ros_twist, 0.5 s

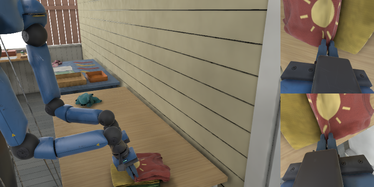R 539 -99 71, 35 15 -93, 91 18 37, 8. L 503 41 71, 38 1 -93, -90 -21 -37, 9. Base. Camera 579 -1005 753, 0 95 -33, 100 -1 -3

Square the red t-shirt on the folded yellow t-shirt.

right_twist: {linear: {x: 0.004, y: 0.001, z: 0.000}, angular: {x: 0.00, y: 0.00, z: 0.00}}
right_gripper: {position: 0.007}
left_twist: {linear: {x: 0.004, y: 0.001, z: 0.000}, angular: {x: 0.00, y: 0.00, z: 0.00}}
left_gripper: {position: 0.008}
cmd_vel: {linear: {x: 0.000, y: 0.000}, angular: {z: 0.000}}
